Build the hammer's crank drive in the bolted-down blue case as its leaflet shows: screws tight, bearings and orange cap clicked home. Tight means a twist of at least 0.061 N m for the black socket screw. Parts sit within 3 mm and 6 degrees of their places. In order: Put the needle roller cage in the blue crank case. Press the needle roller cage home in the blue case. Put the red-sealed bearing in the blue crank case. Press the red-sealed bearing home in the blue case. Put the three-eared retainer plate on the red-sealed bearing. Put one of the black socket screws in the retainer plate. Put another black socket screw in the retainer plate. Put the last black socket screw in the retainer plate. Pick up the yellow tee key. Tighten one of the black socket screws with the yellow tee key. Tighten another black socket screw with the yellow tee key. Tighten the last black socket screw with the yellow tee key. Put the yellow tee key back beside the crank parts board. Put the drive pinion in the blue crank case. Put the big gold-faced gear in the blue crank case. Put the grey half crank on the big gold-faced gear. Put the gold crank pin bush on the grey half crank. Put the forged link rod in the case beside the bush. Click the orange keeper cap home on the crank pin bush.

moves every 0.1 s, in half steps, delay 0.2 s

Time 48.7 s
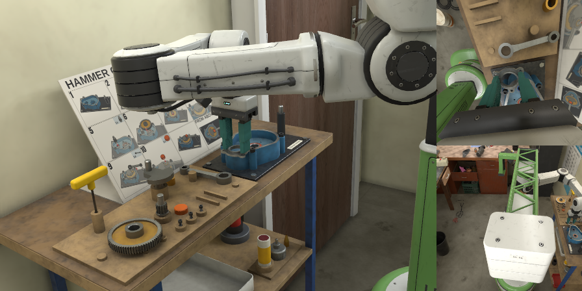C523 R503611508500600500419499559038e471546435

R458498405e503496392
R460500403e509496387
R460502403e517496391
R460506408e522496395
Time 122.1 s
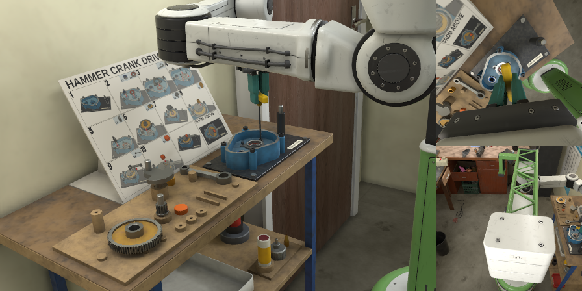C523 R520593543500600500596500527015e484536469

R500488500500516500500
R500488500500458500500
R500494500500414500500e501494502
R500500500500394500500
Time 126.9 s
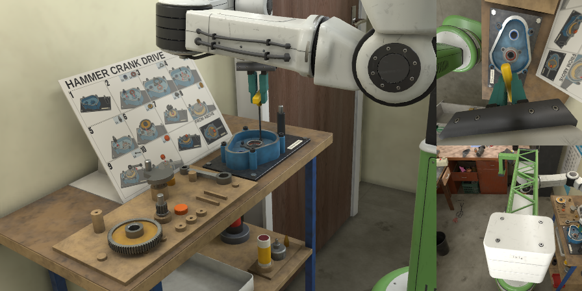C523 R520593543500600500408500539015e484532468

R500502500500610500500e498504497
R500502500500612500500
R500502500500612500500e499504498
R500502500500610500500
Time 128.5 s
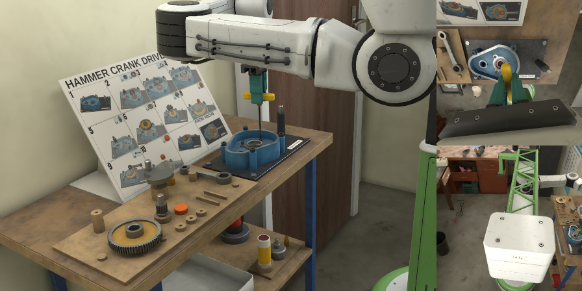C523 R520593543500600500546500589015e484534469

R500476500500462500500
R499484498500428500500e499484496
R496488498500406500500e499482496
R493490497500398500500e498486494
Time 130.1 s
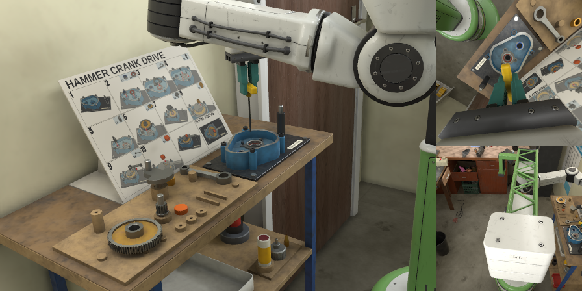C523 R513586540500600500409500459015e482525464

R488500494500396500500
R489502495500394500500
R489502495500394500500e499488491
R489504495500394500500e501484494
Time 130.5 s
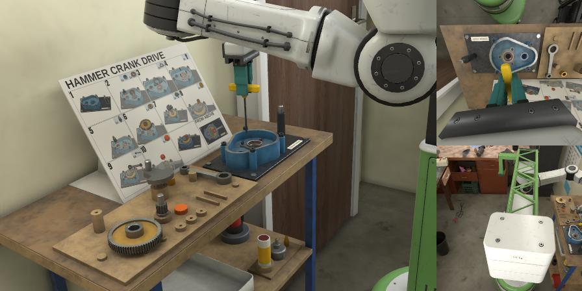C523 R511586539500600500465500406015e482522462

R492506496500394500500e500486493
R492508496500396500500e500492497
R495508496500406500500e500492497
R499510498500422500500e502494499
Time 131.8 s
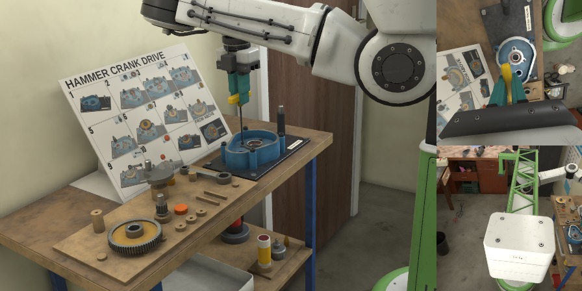C523 R508591537500600500578500438015e482520460

R503506500
hold
R500504500
hold
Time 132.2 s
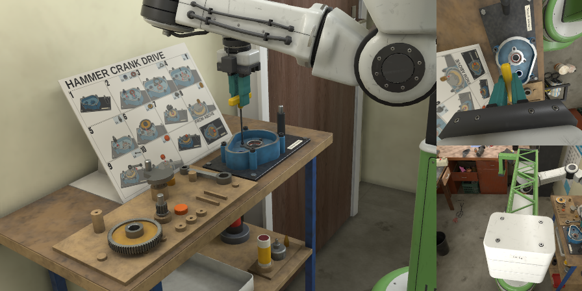C523 R508593537500600500578500438015e481520460

hold
R500502500500544500500
R500502500500588500500e496512498
R500502500500606500500
R500502500500608500500e496516498
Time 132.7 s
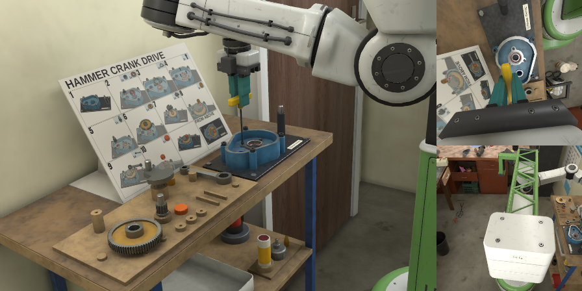C523 R508593537500600500576500435015e481521460

R500502500500608500500
R500502500500608500500e496514498
R500502500499608498500
R500502500499608498500e497514500
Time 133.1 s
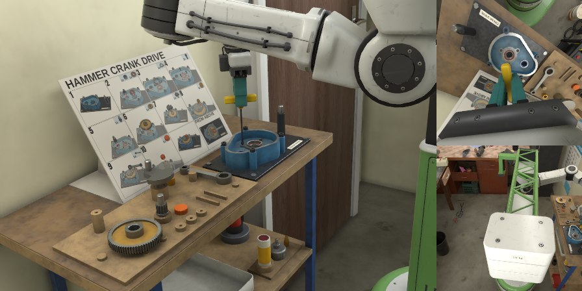C523 R508593537500600500499500400015e481524460

R500502500502608499500
R500502500502608499500e496508495
R500502500500608500500
R500502500500608500500
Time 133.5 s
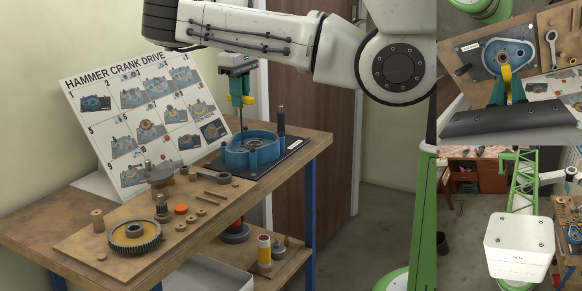C523 R508593537500600500427500432015e480527460

R500502500500608500500e498512501
R500502500500608500500
R500502500500608500500e499504498
R500502500500608500500
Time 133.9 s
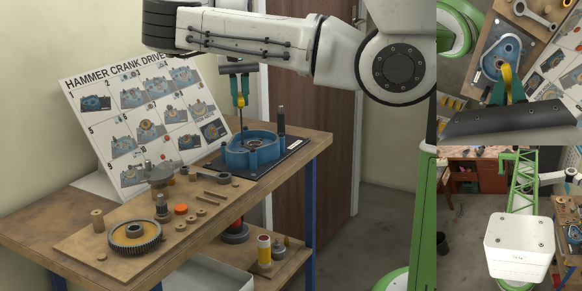C523 R508593537500600500400500505015e480529460

R500502500500608500500
R500502500500606500500e498508497
R500502500500606500500
R500502500500608500500e499506498
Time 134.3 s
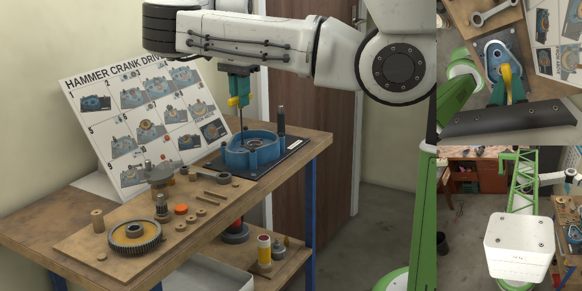C523 R508593537500600500434500576015e479531460

R500502500500608500500
R500502500500608500500e499506498
R500502500500608500500
R500502500500608500500e499506498
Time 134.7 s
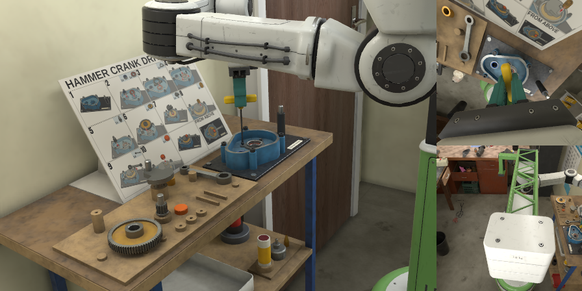C523 R508593537500600500508500600015e479533460

R500502500500608500500
R500502500500606500500e499504498
R500502500500606500500
R500500500500600500500e499504498
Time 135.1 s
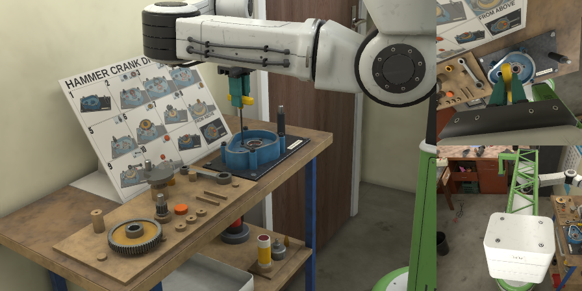C523 R508593537500600500578500563015e479534460

R500494500500564500500
R500490500500516500500
R500488500500458500500
R500494500500414500500e501492502
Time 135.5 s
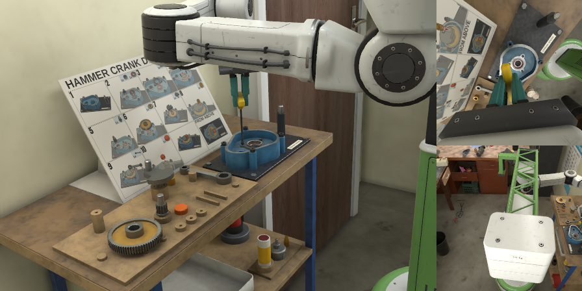C523 R508593537500600500600500502015e479535460

R500498500500394500500
R500498500500390500500e500488497
R500500500500390500500
R500500500500390500500e501494502
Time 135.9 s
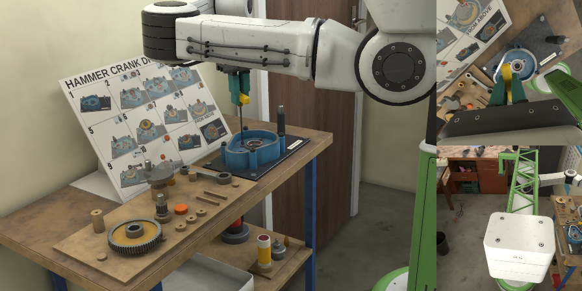C523 R508591537500600500586500551015e479533460

R502500499500390500500
R502500499500388500500e501492502
R500500500500388500500
R500498500500390500500e502488503
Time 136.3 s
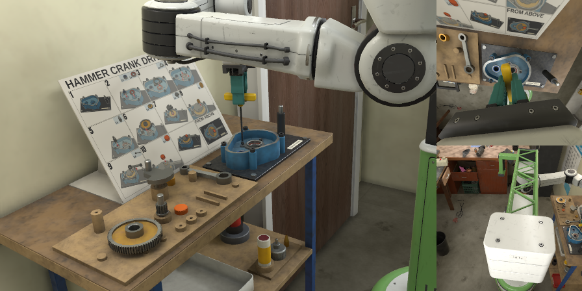C523 R508591537500600500521500598015e479532460

R500498500500390500500
R500498500500390500500e502486499
R500500500500390500500
R500498500500390500500
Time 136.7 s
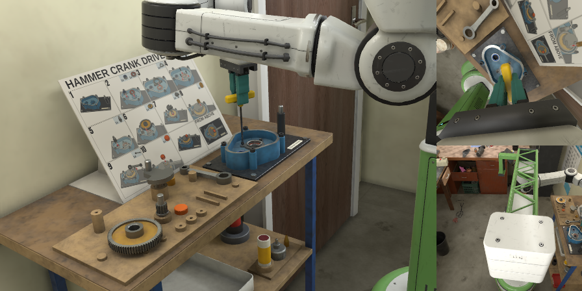C523 R508591537500600500442500582015e479530460

R503500500500390500500e502492503
R500500500500390500500
R500498500500390500500e503484500
R500498500500388500500
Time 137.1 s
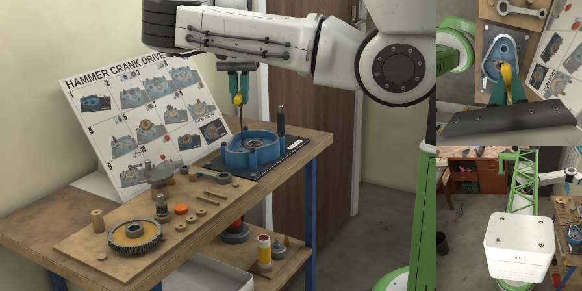C523 R508591537500600500401500513015e480528460

R500500500500388500500e503486500
R500500500500390500500
R500498500500390500500e503486500
R500500500502390499500
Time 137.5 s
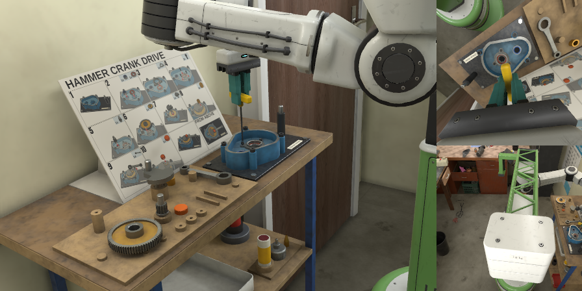C523 R508592537500600500423500436015e480526460

R500500500502390499500e503486500
R500500500500390500500
R500498500500388500500e504480499
R502500499500396500500
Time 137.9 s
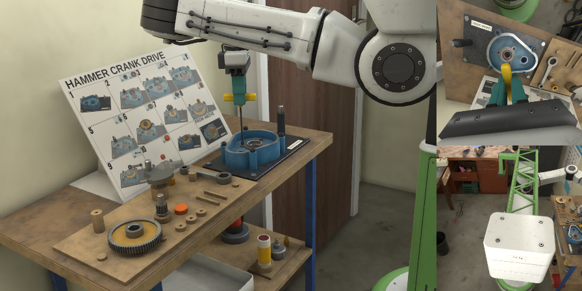C523 R508592537500600500484500401015e481523460

R500502500500436500500
R501506502500476500500
R500506500
R500506500
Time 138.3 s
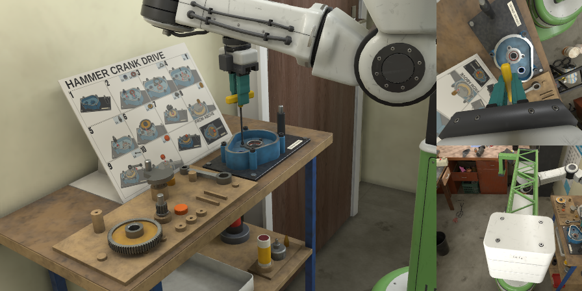C523 R508592537500600500559500419015e481520460

R500504500
hold
hold
R500502500500546500500e499504498
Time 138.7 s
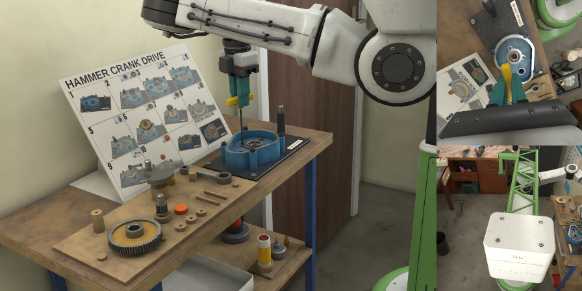C523 R508593537500600500561500420015e481521460

R500502500500592500500
R500502500500610500500e495514496
R500502500500612500500
R500502500500612500500e496514498
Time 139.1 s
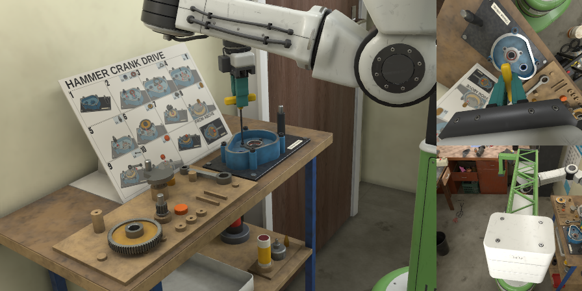C523 R508593537500600500522500402015e481522460

R500502500500610500500
R500502500500610500500e496516498
R500502500500612500500
R500502500500612500500e498512501
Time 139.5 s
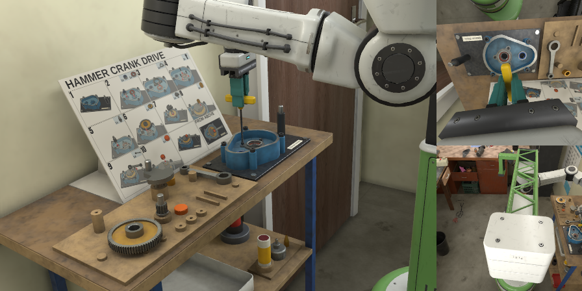C523 R508593537500600500443500418015e480525460

R500502500499610498500
R500502500500610500500e498512501
R500502500502612499500e498506497
R500502500502612499500
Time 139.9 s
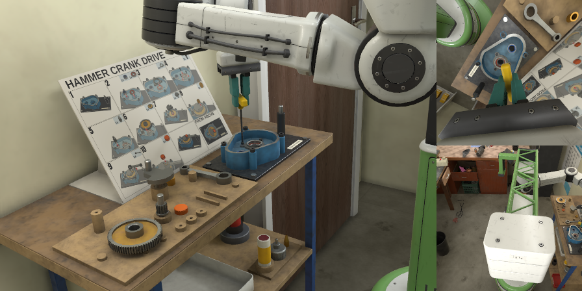C523 R508593537500600499401500486015e480528460

R500502500500610500500
R501502502500610500500e500512503
R500502500500610500500
R500502500500610500500e499504498
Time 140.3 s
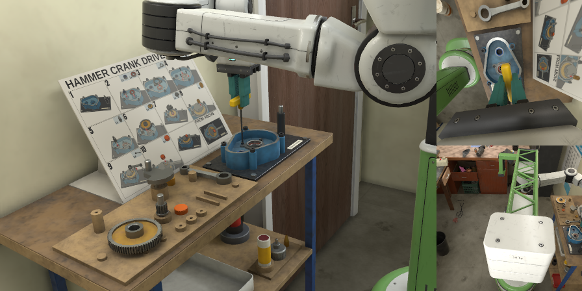C523 R508593537500600500416500555015e480530460

R500502500502612499500
R500502500500612500500e498508497
R500502500500610500500
R500502500500610500500e499504498
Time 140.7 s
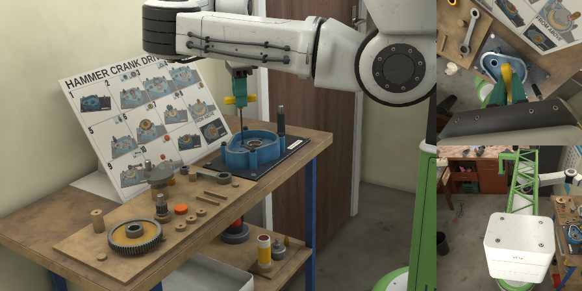C523 R508593537500600500494500600015e479532460

R500502500500610500500
R500502500500610500500
R500502500500612500500e499506498
R500502500500612500500
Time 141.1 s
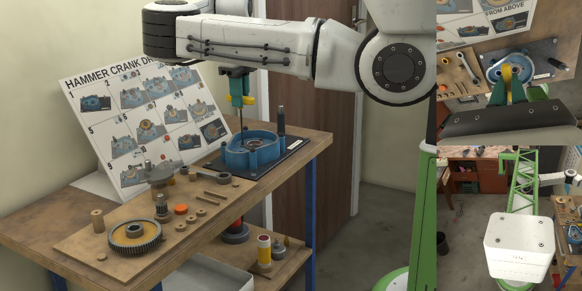C523 R508593537500600500569500573015e479533460

R500500500500602500500e499504498
R500494500500564500500
R500488500500516500500
R500488500500458500500
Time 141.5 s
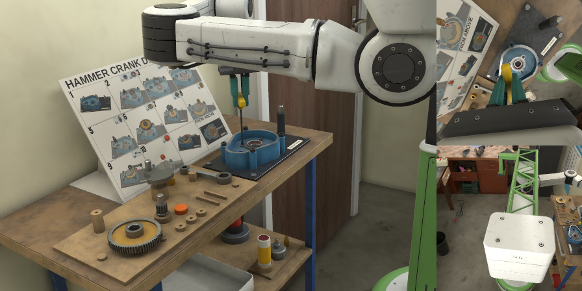C523 R508593537500600500600500505015e479534460

R500494500500414500500e501492502
R500500500500394500500
R501500502500390500500e500488497
R502500499500390500500
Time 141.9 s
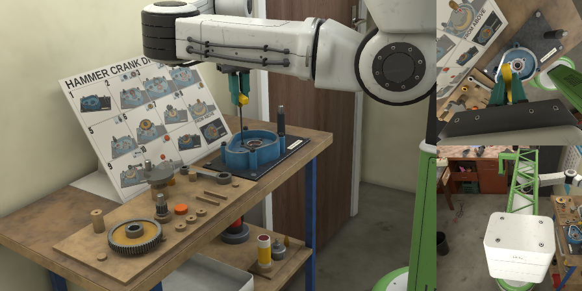C523 R508591537500600500591500542015e479533460

R502498499500390500500
R500498500500390500500e501494502
R500500500500390500500
R500500500500390500500e502490503
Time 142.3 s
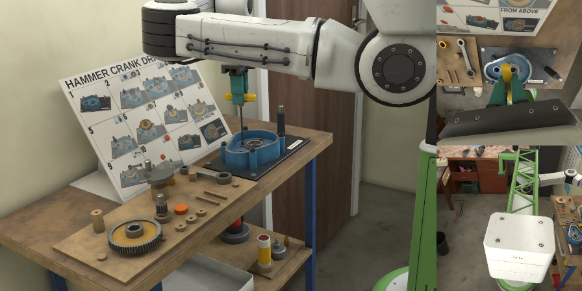C523 R508592537500600500531500595015e479532460

R500500500500388500500
R500498500500388500500e502484499
R500498500500390500500
R500498500500390500500
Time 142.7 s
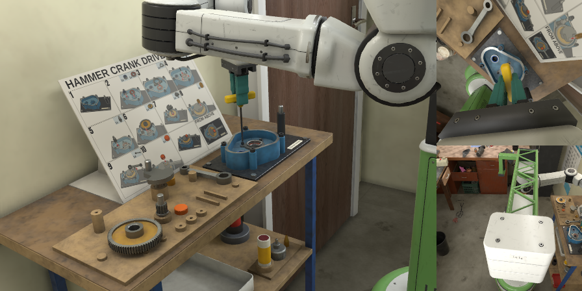C523 R508592537500600500451500587015e479531460

R502500499500390500500e502492503
R502500499500390500500
R501498502500390500500e503486500
R500500500499390498500
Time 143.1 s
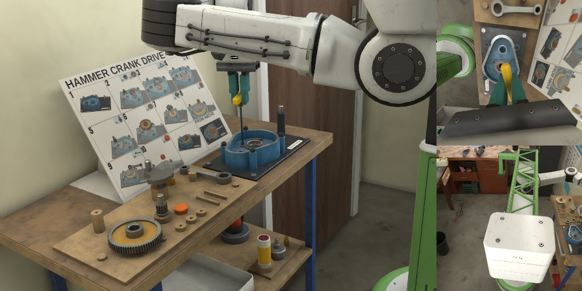C523 R508592537500600500403500524015e480528460

R500500500500390500500e503486500
R500500500500388500500
R500498500500388500500e503484500
R500500500500390500500
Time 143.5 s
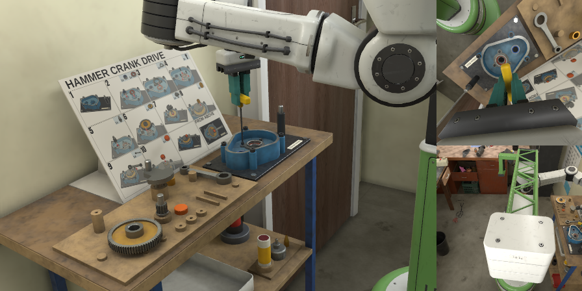C523 R508592537500600500411500454015e480526460

R500498500500390500500e503480498
R500498500500390500500
R500498500500390500500
R500500500500390500500e504482499
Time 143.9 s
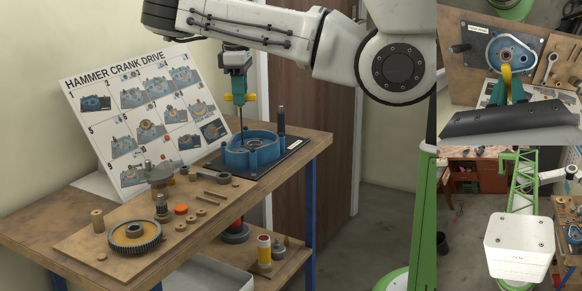C523 R508592537500600500484500401015e481523460

R500500500500396500500
R500502500500434500500
R500506500
R500508500
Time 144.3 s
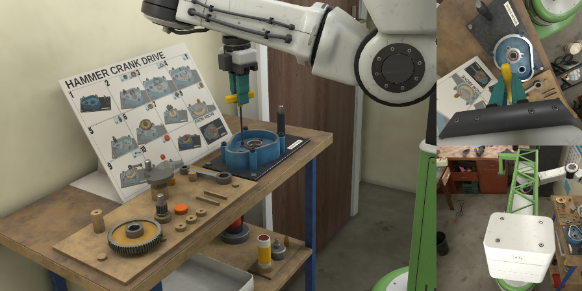C523 R508592537500600500557500418015e482519460

R502508499501500502500
hold
hold
hold
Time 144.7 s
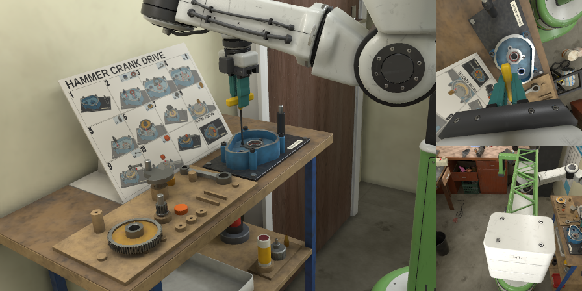C523 R508593537500600500560500420015e482520460

R500502500499546498500e498508501
R500502500499592498500
R500502500500608500500e496514498
R500502500500610500500
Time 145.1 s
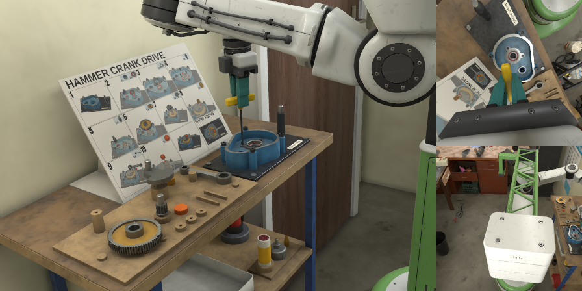C523 R508593537500600500541500409015e482520460

R500502500500612500500e497518502
R500502500500612500500
R500502500500612500500e496514498
R500502500499612498500
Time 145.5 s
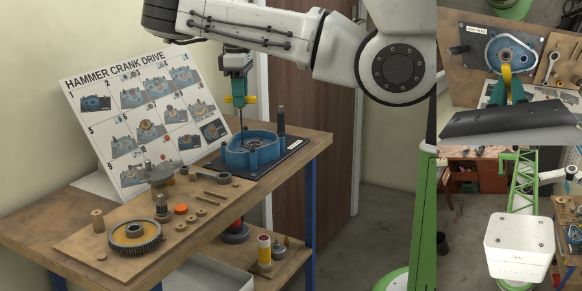C523 R508593537500600500471500404015e481524460

R500502500499612498500e498512501
R500502500502612499500
R500502500502612499500e498512501
R500502500500612500500
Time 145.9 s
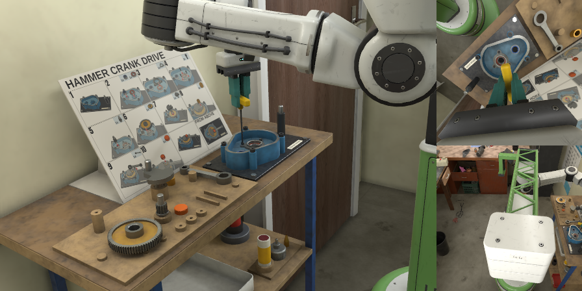C523 R508593537500600500406500466015e480526460

R501502502500612500500e500512503
R500502500500612500500
R500502500502612499500e498508497
R500502500502612499500
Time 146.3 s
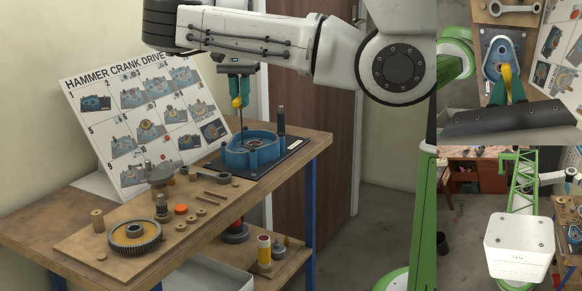C523 R508593537500600499411500546015e480529460

R501502502500610500500
R501502502500610500500e500510503
R500502500502612499500
R500502500502612499500e498506497
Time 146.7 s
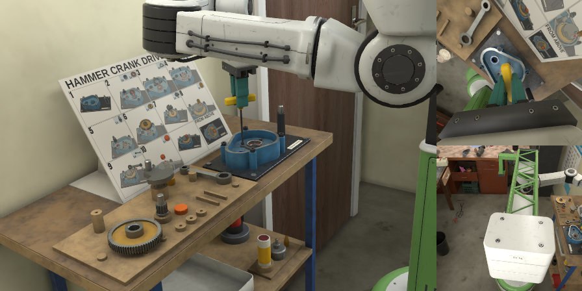C523 R508593537500600499473501596015e480531460

R500502500500612500500
R501502502500612500500e499506498
R500502500500610500500
R500502500502610499500e498508497
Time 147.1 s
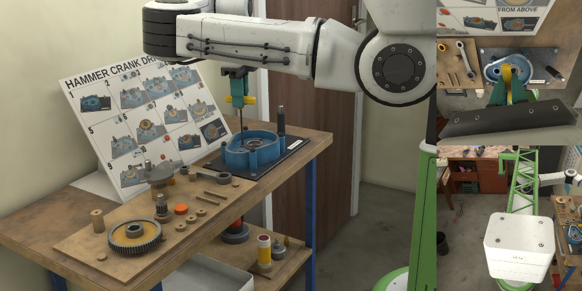C523 R508593537500600500544500590015e479532460

R500502500502610499500
R500500500500604500500e500502500
R501494502500566500500
R500490500500516500500
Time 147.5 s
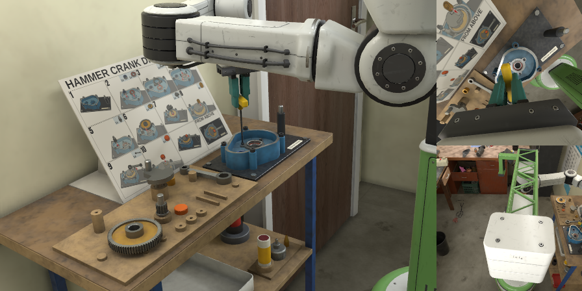C523 R508593537500600500596500529015e479534460

R500488500500458500500
R502492499500414500500e501494502
R500498500500394500500e501492502
R500500500500390500500
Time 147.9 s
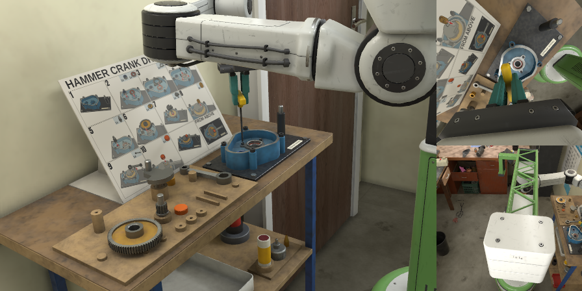C523 R508592537500600500599500514015e479533460

R500500500500390500500e501494502
R500500500500390500500
R500498500501388502500e502486499
R502500499500388500500
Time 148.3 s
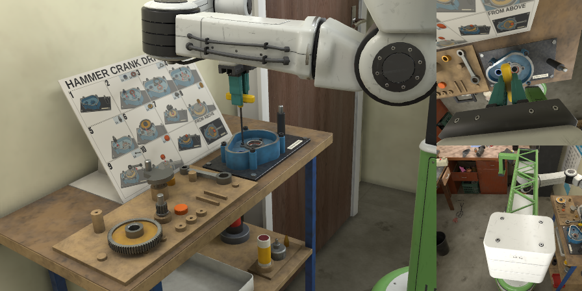C523 R508592537500600500550500587015e479532460

R502498499500390500500e502490503
R500500500500390500500
R500500500500390500500e502490503
R500500500499390498500
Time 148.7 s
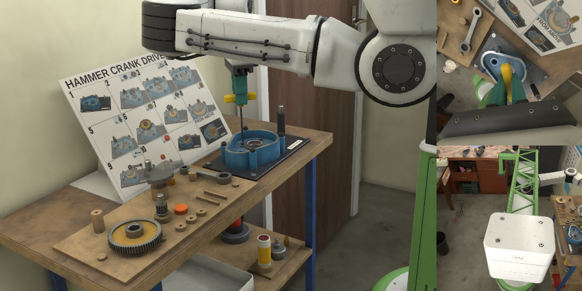C523 R508592537500600500480500598015e479530460

R501498502500390500500e503486500
R500500500500390500500
R500498500500390500500e502486499
R500500500500388500500
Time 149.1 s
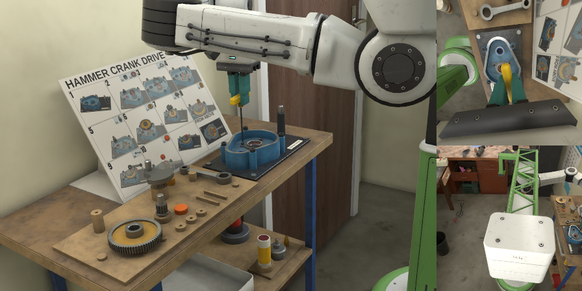C523 R508592537500600500410500543015e480528460

R500500500500388500500e503486500
R500500500500390500500
R500498500500390500500e503486500
R502498499500390500500
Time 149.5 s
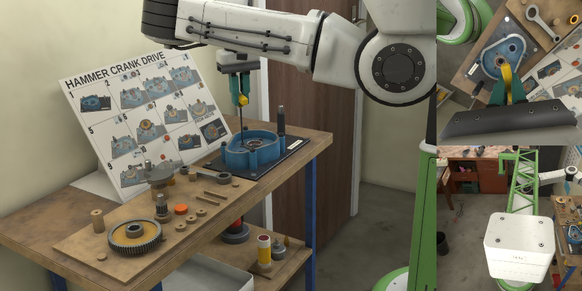C523 R508592537500600500407500463015e480526460

R502498499502390499500e503486500
R500500500502388499500
R498500501500388500500e504480499
R500500500500390500500
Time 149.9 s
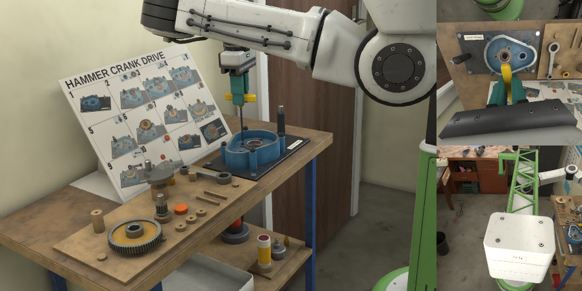C523 R508592537500600500464500407015e481523460

R500498500500390500500e506480501
R500500500500398500500
R500502500500436500500
R502504499502476499500
